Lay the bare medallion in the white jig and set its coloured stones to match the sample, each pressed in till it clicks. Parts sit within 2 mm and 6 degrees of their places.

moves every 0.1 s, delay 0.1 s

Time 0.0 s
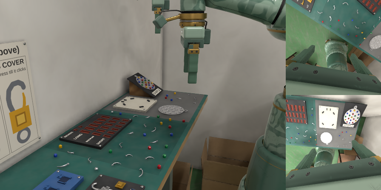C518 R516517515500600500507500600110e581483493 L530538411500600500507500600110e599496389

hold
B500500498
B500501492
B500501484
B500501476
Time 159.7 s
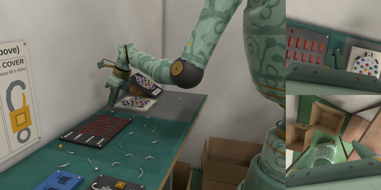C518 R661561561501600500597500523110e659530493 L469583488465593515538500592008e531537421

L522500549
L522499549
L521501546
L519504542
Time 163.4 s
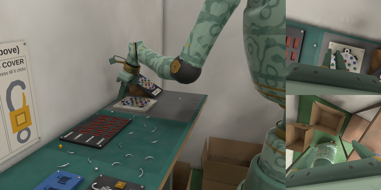C518 R661561561500600500597500523110e659530493 L472583499465592515539499592013e531538428

L477500451
L477500451
L477500452
L477500452
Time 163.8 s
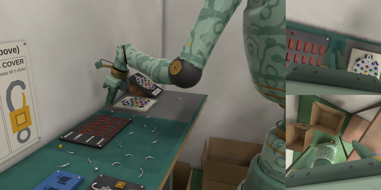C518 R661561561500600500597500523110e659530493 L462583478465592515539499592013e528535413

L476500451
L477500451
L477499451
L477499452
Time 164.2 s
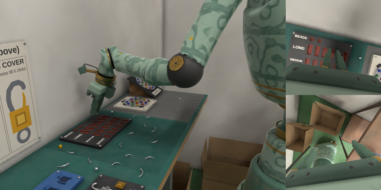C518 R661561561500600500597500523110e659530493 L452583457465593515539499592013e526530400

L477500452
L477500451
L477501452
L479506456
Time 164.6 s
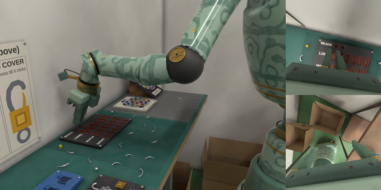C518 R661561561500600500597500523110e659530493 L441583436465592516539499592013e523524392

L482510462
L487512472
L492512481
L496507490
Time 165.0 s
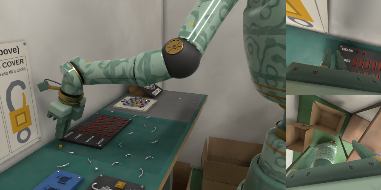C518 R661561561500600500597500523110e659530493 L434588422465593516539499592013e520522391

hold
hold
hold
L500505501500500500504
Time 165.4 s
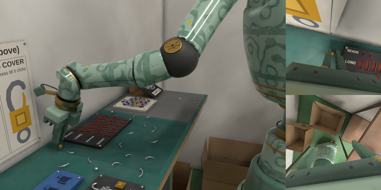C518 R661561561500600500597500523110e659530493 L433589420465592515539499592013e520522391

L500509501
L500510501
L500508500
L500505499
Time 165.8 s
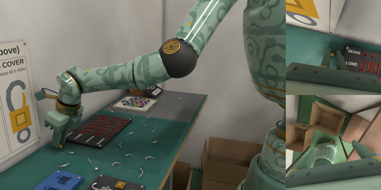C518 R661561561500600500597500523110e659530493 L433593420465592515539499592017e520523393

hold
hold
hold
L500499500500500500483
hold
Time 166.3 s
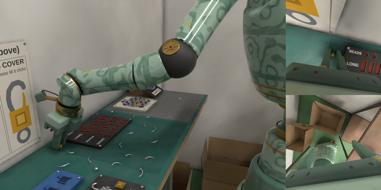C518 R661561561500600500597500523110e659530493 L433594420465592515539499592009e520523393

hold
L501500500
L501496500
L500489500
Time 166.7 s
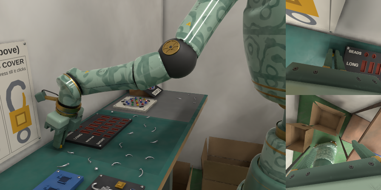C518 R661561561500600500597500523110e659530493 L433593420465592515539499592008e520523392

L502483505
L507481515
L513483527
L518487537
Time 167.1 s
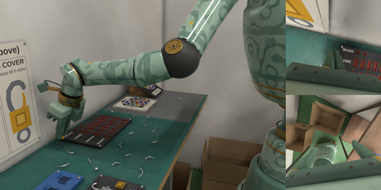C518 R661561561500600500597500523110e659530493 L436586427465592515539500592008e522523390

L520491544
L522496546
L522499546
L522500546
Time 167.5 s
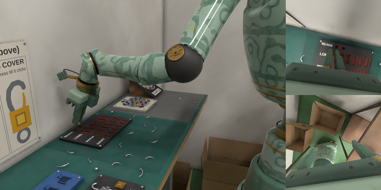C518 R661561561500600500597500523110e659530493 L446583446465592515539500592008e524527395

L522500546
L522500546
L522500546
L522500546
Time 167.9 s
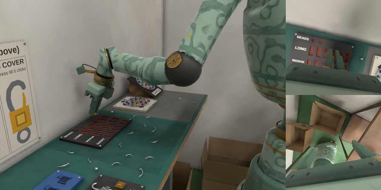C518 R661561561500600500597500523110e659530493 L455584466465593515538500592008e526532405

L521499546
L522499546
L522500545
L522500545
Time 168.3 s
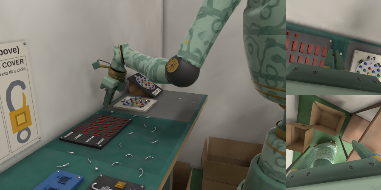C518 R661561561501600500597500523110e659530493 L465583486465593515538500592008e528536419

L522499546
L522500546
L521501544
L520504540
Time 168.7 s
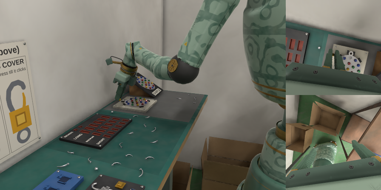C518 R661561561500600500597500523110e659530493 L474584505465593515538500592008e531537435

L516506533
L512507524
L508505514
L503502506
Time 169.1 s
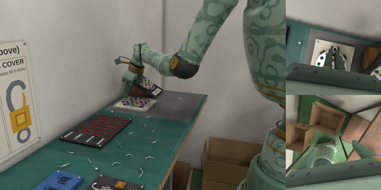C518 R661561561500600500597500523110e659530493 L480587516465593515538500592008e533536444

hold
hold
L500505499
L499509499
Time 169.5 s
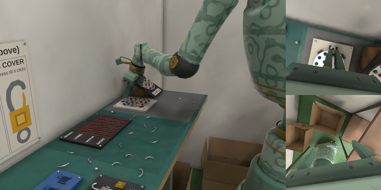C518 R661561561500600500597500523110e659530493 L480588517465593515539499592008e533536444

L499510499
L499509500
L499510500
L498512500
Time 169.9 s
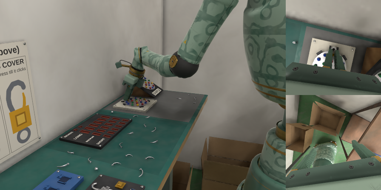C518 R662561560500600500597500523110e659530493 L479590517465592515538499592008e532536444

L499508499
L500503499
L500502499
hold
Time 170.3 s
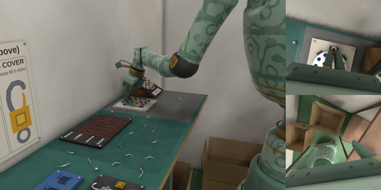C518 R661561561500600500597500523110e659530493 L479590517465593515538499592008e533536444

L500502499
hold
L500502499499500500510
L500502499500500500505
